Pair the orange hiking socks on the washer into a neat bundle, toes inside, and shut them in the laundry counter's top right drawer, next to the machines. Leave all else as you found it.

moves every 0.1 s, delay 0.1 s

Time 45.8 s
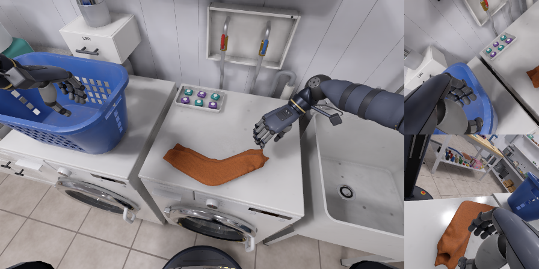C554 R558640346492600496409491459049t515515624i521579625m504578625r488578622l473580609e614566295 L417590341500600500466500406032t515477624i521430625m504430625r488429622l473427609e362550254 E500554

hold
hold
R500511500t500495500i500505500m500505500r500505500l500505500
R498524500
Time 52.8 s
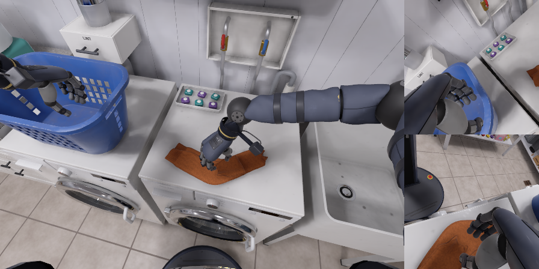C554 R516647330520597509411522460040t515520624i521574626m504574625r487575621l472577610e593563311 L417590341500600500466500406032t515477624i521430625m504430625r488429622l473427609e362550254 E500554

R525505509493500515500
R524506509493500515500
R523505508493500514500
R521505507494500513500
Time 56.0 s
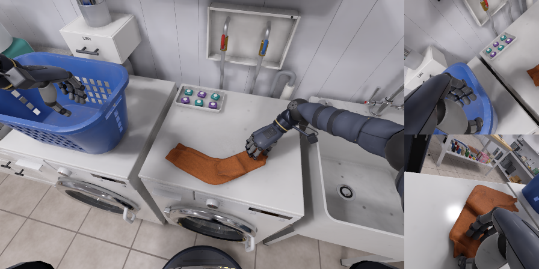C554 R555666348496600498410496457037t515516624i521566626m504568625r487569621l472572610e603580300 L417590341500600500466500406032t515477624i521430625m504430625r488429622l473427609e362550254 E500554

R496503497i500494500m500495500r500496500l501494500
R496503497i500494500m500495500r500496500l500494500
R497503497i500494500m500495500r500496500l500494500
R497503497i500493500m500495500r500496500l500494500
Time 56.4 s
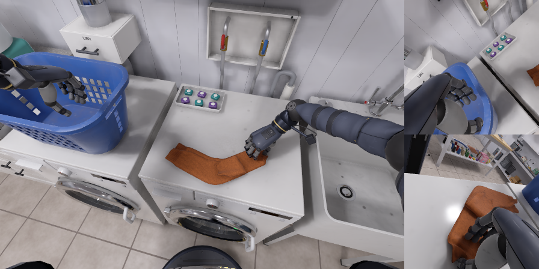C554 R554666347496600498410496457033t515513625i521559626m504562625r487564621l473564610e603581299 L417590341500600500466500406032t515477624i521430625m504430625r488429622l473427609e362550254 E500554

R497503497i500493499m500495500r500496500l500494500
R497503498i500493499m500495500r500496500l500494500
Ri500493499m500495500r500496500l500494500
R499503498m500495500r500496500l500494500
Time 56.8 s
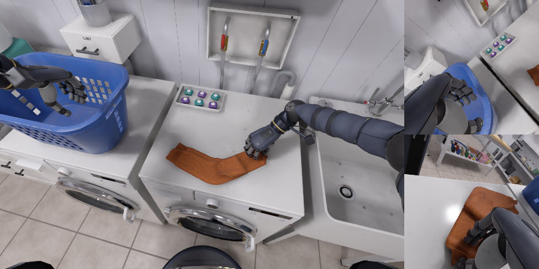C554 R553666347496600498410495457025t515513625i521551626m504555625r487559621l472556610e603581299 L417590341500600500466500406032t515477624i521430625m504430625r488429622l473427609e362550254 E500554

Rm500495500r500496500l500494500
Rm500495500r500495500
Rt501513499i500498499m500499499r500493500
R500503499t502526496i499493497m500497498r500493500
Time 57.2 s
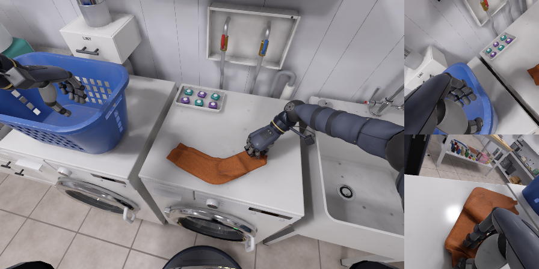C554 R553666346496600498410495457019t515513625i521545624m504548625r487553621l472550610e603581299 L417590341500600500466500406032t515477624i521430625m504430625r488429622l473427609e362550254 E500554

Rt503537490i498488494m500494496
Rt503534488i498489494m500492496
Rt503531489m501492497
hold
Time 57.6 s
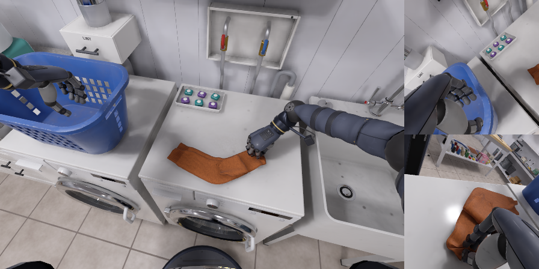C554 R553666346496600498410495457000t515529623i521543623m504544622r487548621l472549610e603581299 L417590341500600500466500406032t515477624i521430625m504430625r488429622l473427609e362550254 E500554

Rt503530489
Rt503530488m499494497
R500501499
R498496498500500498500t503530488
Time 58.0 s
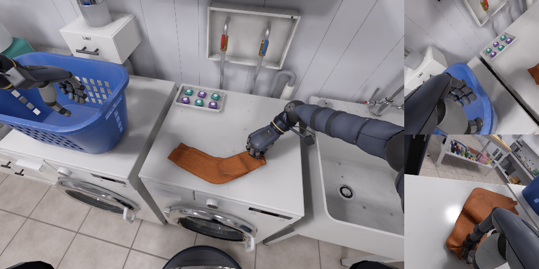C554 R553666346495600498410495457000t515530623i521544624m506544623r487547621l472549610e603581299 L417590341500600500466500406032t515477624i521430625m504430625r488429622l473427609e362550254 E500554

R496489498502500496500e507487500
R492479497504500493500t503530488e510478502
R488472494505500490500
R481470491506500488500
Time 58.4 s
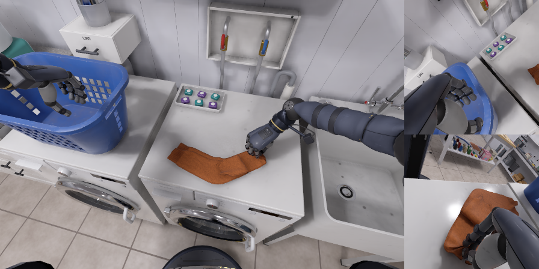C554 R550660345503600502410504457000t515530623i521544624m505543623r487547621l472549610e606573299 L417590341500600500466500406032t515477624i521430625m504430625r488429622l473427609e362550254 E500554

R475472490506500487500t503530488
R469479488506500486500
R466488487506500486500e480480519
R465499486507500485500
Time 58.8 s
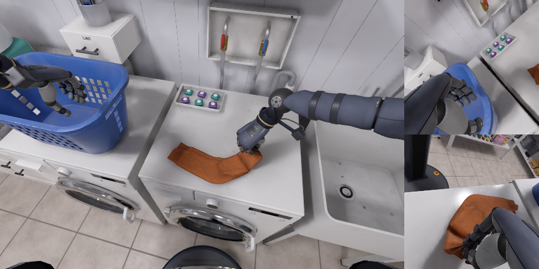C554 R540649341523597511413526458000t515531624i521544624m505544624r487547621l472549610e603563305 L417590341500600500466500406032t515477624i521430625m504430625r488429622l473427609e362550254 E500554

R466508486507500485500
R472517487507500485500
R478521491507500486500
R486519494506500489500
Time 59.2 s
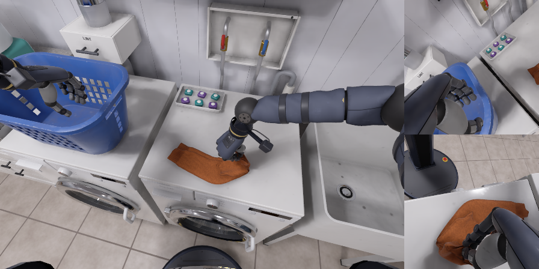C554 R528654336544587521421549462000t515531624i521544624m505543624r487547621l472549610e587563314 L417590341500600500466500406032t515477624i521430625m504430625r488429622l473427609e362550254 E500554

R493514497504500493500t503529489m500495497
R498507498t502522492i499495497m499502499r500505501l499505500
Rt501507498i500512502m499511501r499514501l499512501
Rt500496501i500520502m499521502r500516501l500518500
